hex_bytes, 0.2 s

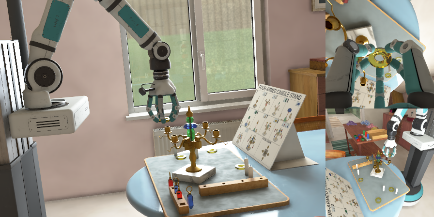R -18 299 1509, 0 100 1, 19 -1 98, 43, tips 0 -29 147, 28 -9 146, 18 24 146, -17 24 146, -28 -9 146. Base. Camera 543, -2 17 99, 100 9 0

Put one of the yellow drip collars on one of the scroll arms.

71F5D87EC7E37EA815D1E800800800800800800800800800800800800800800800800800800
